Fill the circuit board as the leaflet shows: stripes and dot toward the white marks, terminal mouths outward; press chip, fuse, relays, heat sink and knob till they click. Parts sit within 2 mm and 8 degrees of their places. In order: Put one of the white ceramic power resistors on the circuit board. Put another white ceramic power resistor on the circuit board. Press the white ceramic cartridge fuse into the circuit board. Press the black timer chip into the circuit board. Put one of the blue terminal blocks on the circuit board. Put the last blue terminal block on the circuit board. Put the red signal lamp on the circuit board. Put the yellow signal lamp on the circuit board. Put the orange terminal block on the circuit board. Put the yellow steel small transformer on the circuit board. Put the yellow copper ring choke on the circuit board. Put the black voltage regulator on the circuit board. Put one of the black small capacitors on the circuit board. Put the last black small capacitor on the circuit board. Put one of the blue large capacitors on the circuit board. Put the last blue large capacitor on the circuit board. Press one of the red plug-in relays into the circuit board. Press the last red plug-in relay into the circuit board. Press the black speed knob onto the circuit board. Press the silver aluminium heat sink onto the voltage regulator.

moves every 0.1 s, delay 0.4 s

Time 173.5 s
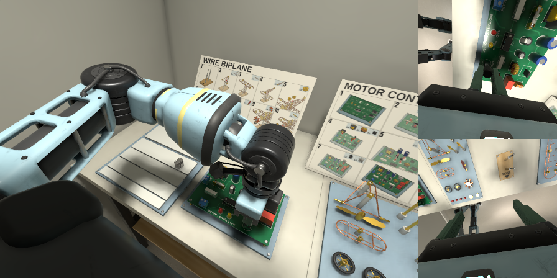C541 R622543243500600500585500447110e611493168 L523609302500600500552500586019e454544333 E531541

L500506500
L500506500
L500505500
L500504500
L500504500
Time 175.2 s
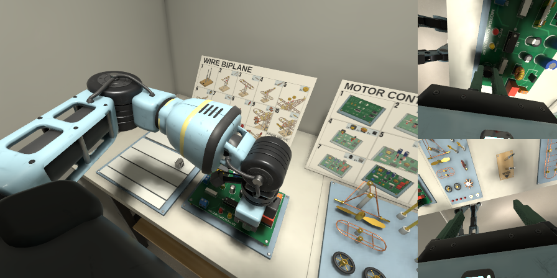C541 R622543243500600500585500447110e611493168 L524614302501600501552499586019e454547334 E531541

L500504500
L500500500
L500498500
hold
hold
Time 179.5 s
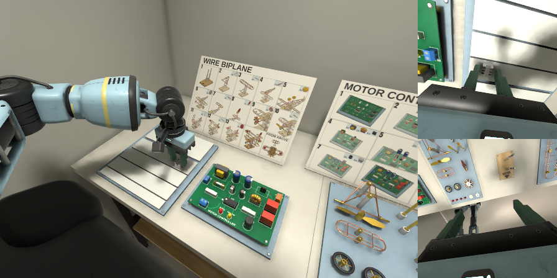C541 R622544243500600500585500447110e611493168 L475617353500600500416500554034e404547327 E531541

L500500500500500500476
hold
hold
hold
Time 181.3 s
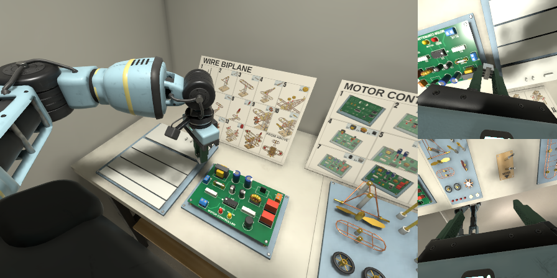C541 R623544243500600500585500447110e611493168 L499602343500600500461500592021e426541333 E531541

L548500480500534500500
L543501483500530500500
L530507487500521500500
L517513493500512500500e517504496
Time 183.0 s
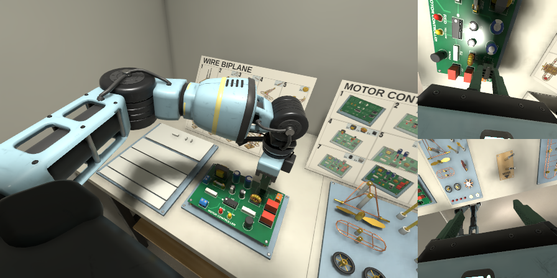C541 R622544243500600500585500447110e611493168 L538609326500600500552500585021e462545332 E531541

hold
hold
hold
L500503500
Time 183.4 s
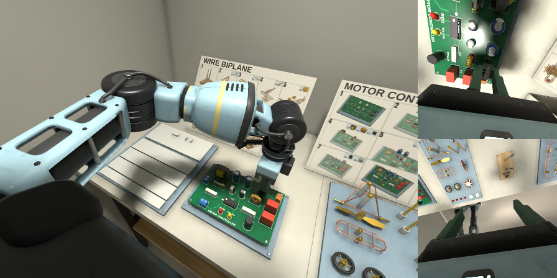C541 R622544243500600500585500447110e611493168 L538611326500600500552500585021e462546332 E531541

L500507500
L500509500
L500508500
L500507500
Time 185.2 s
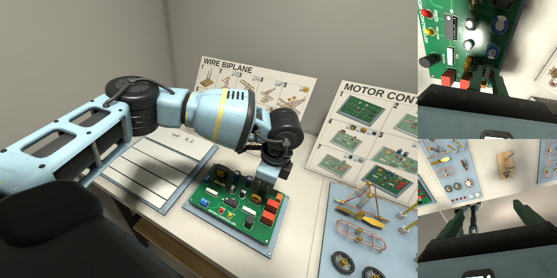C541 R623544243500600500585500447110e612493168 L539616327500600501552499585021e463549332 E531541

hold
hold
hold
L501505501501500499500
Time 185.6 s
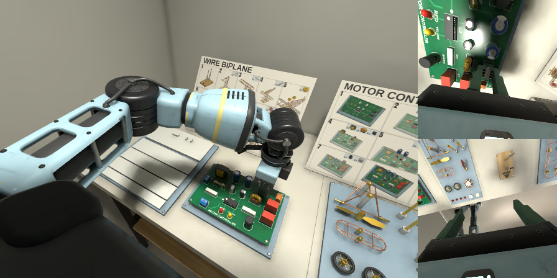C541 R622544243500600500585500447110e611493167 L538615326499600499552501585021e462548331 E531541

L500507501
L500505501501499499500
L500502501501499500510
L500501501500500500507
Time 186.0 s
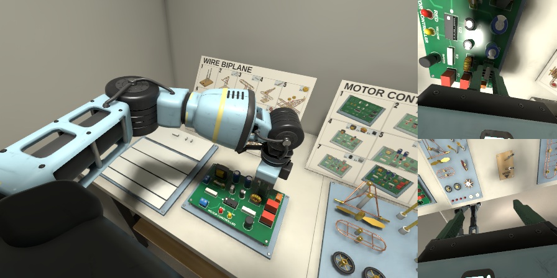C541 R622544243500600500585500447110e611493168 L538615326500600500552500585021e462548332 E531541

hold
hold
L500497499
L500488500
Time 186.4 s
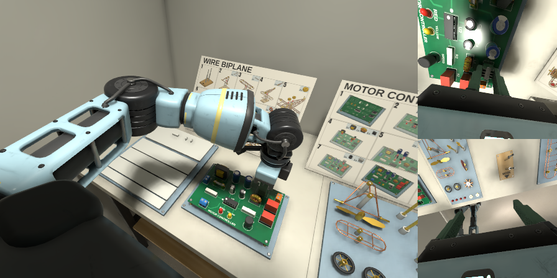C541 R622544243500600500585500447110e611493167 L538616326501600501552499586028e462548331 E531541

L500480500
L500485500
hold
L500500500
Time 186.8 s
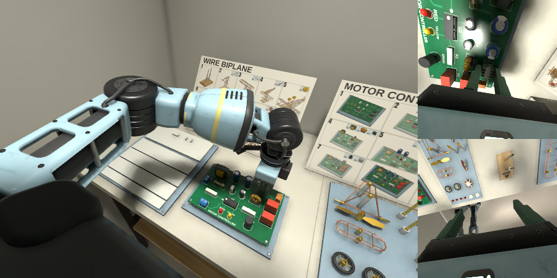C541 R622544243500600500585500447110e611493167 L538614326501600501552499586028e462547332 E531541

L500500500
L500500500500500500472
L500501500
L500502500
hold
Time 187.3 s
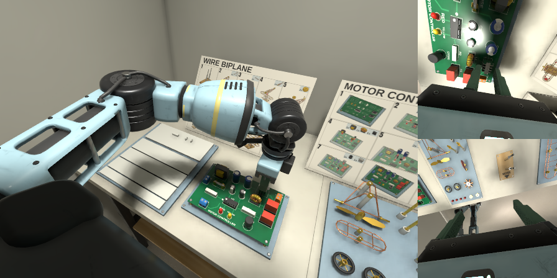C541 R622544243500600500585500447110e611493167 L538610326501600501552499586028e461545332 E531541

L500501500500501500500
L500502500
L500504500
L500507500
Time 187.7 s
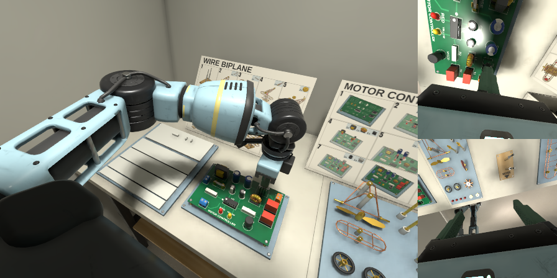C541 R622544243500600500585500447110e611493168 L538610326501600501552499586000e461546332 E531541

L500508500
L500509500
L500512500
L500516500
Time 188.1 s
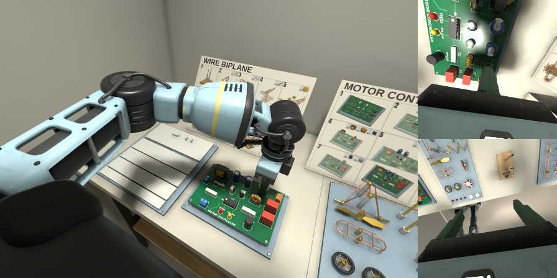C541 R622544243500600500585500447110e611493168 L538612326501600501552499585000e461547332 E531541

R501501502 L500519501
L500520501
hold
hold
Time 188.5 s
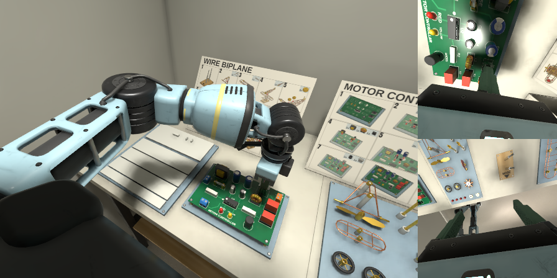C541 R623544243500600500585500447110e612493168 L539612327501600501552498585000e462547332 E531541

L500511500
L500501500
L497482498
L493461496500500499540
L486450492501500499540
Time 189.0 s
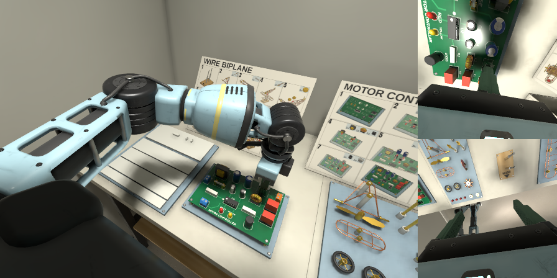C541 R623544243500600500585500447110e612493168 L539612327501600501552499585000e462547332 E531541

L480452488500499500540e482472502
L479461488500499500540
L480470489500500500540
L482482490500500501540
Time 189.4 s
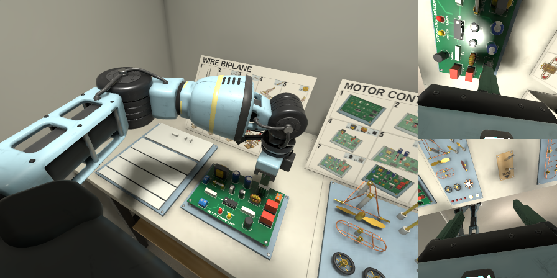C541 R622543243500600500585500447110e611493167 L536601325501600501552499585006e458540333 E531541

L486489492499500501540
L493496495499500500529
L498500499500500500500
L500501500
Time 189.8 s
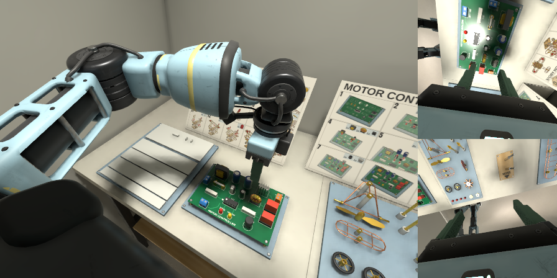C541 R623544243500600500585500447110e611493168 L527586320501600501552498586064e450533333 E531541

hold
L501501500500500500460
L507504504500500500460
L514510508500500500460
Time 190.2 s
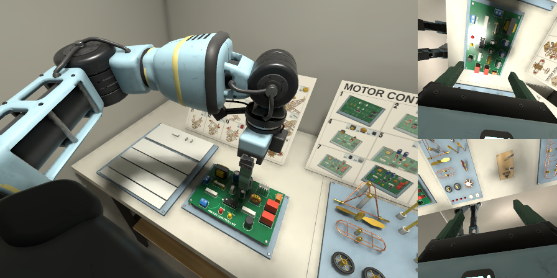C541 R623544243500600500585500447110e611493168 L525584319501600501552498586100e449532333 E531541

L521521512500500500460
L524531514500500500460
L522536513500500500460
L518537510500501500460
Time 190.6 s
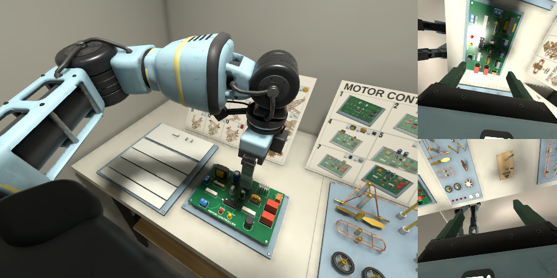C541 R623544243500600500585500447110e611493168 L527585320501600501552498586076e451534333 E531541

L512533507
L506528504
L502520502
L501514500
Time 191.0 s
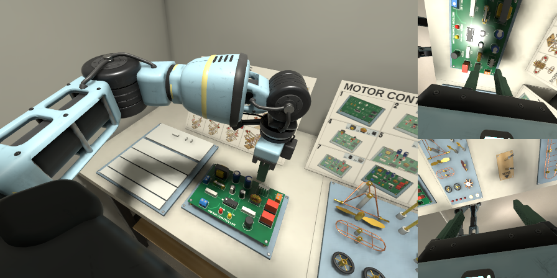C541 R623544243500600500585500447110e611493168 L536599325500600501552499586018e460541332 E531541

L500508500
L500506500
L500506500
L500506500
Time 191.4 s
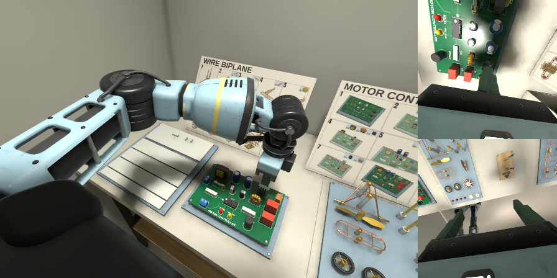C541 R623544243500600500585500447110e611493168 L539609327501600501552499585000e462546332 E531541

L500504500
hold
hold
L500506500
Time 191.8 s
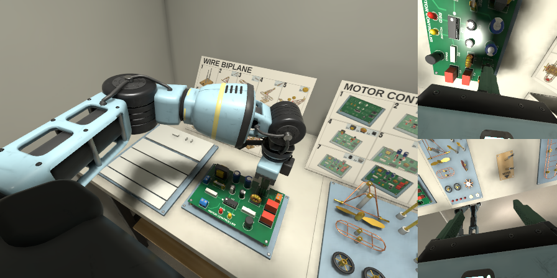C541 R623544243500600500585500447110e611493168 L539612327501600501552499585000e462548332 E531541

L500509500
L500513500
L500516501e501504500
L500519501
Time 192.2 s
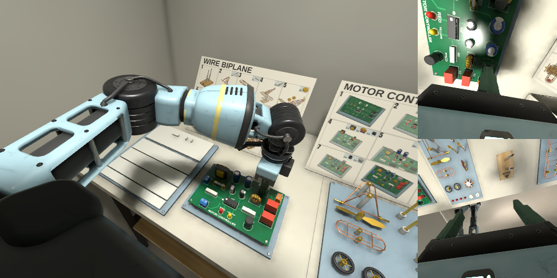C541 R623544243500600500585500447110e611493168 L539612327501600501552499585000e462548332 E531541

L500522501
R502501503 L501502502500500500510
L501501502500500500505
hold
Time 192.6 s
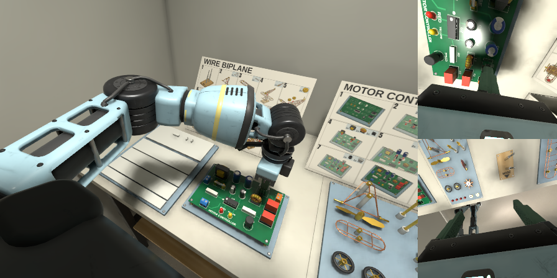C541 R623544243500600500585500447110e612493168 L539612327501600501552498585000e463547332 E531541

hold
hold
hold
L501494501500500500500
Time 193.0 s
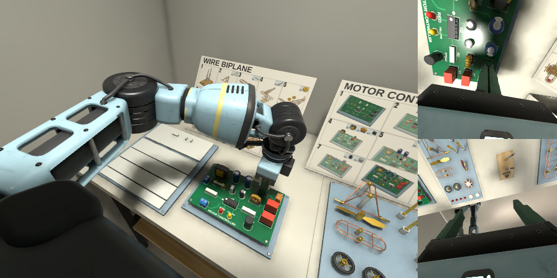C541 R623544243500600500585500447110e611493168 L538612326500600501553499585001e462546331 E531541

L501487499499500500500
L503485486
L504488474
L504495470
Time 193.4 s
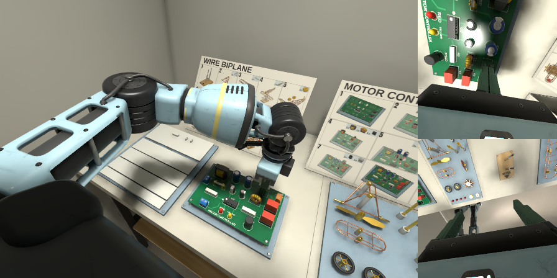C541 R623544243500600500585500447110e611493168 L539612327500600501553499585000e462546332 E531541

L503502474
L502508483
L501510492
L500508497
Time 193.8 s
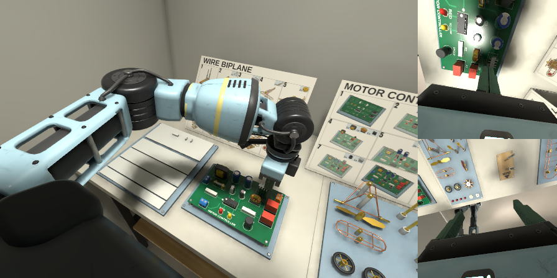C541 R623544243500600500585500447110e611493168 L540606320501600500553499585000e464544331 E531541

L500506499
L501505500
L500505500
L500504500
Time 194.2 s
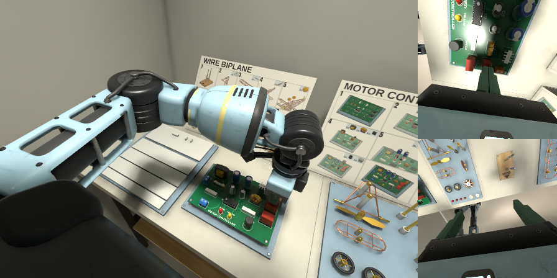C541 R623544243500600500585500447110e611493168 L541609313500600500553500585000e466546331 E531541

R500501500
hold
hold
L500496500
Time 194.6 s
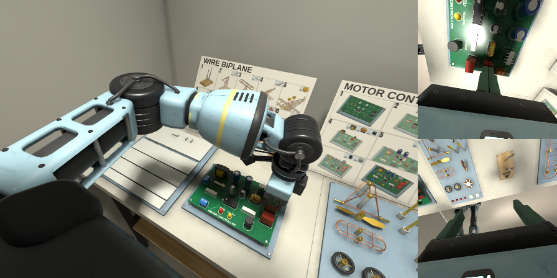C541 R623544243500600500585500447110e611493168 L541611313501600500553499585000e466546331 E531541

L499486500
L496471502
L490461504500500500540
L483458506500499500540
L477462508500499500540e477477504
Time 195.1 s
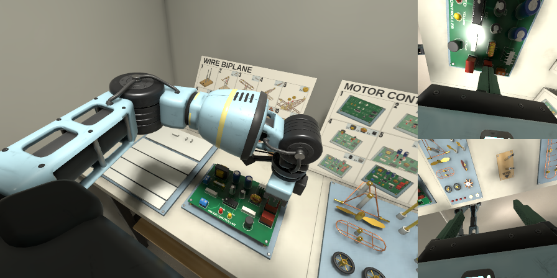C541 R622544243500600500585500447110e611493168 L540609313500600500553500585000e465545331 E531541

L475469510500500500540
L477477509500500500540
L481487507500500501540
L486493505500500501540
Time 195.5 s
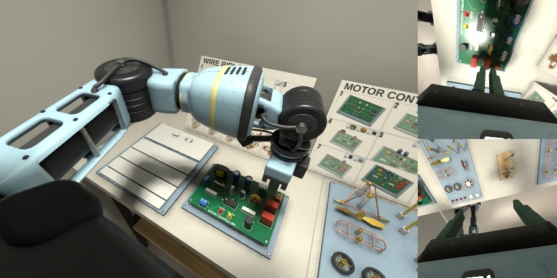C541 R622544243500600500585500447110e611493168 L535593315501600500552499586024e458536332 E531541

L492497503
hold
hold
hold
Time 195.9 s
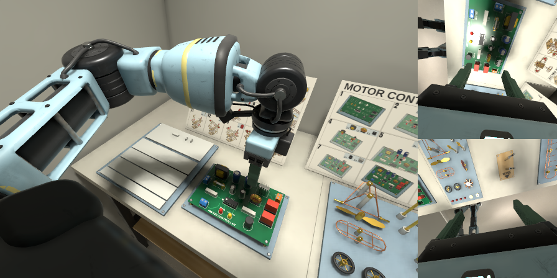C541 R622544243500600500585500447110e611493168 L526585319501600501552499585082e450533333 E531541

hold
hold
hold
hold
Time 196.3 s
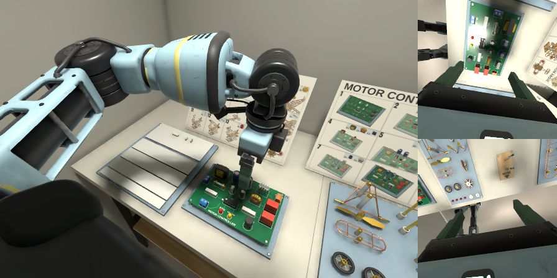C541 R622544243500600500585500447110e611493168 L525584319500600500552500586100e449533333 E531541

hold
hold
hold
hold
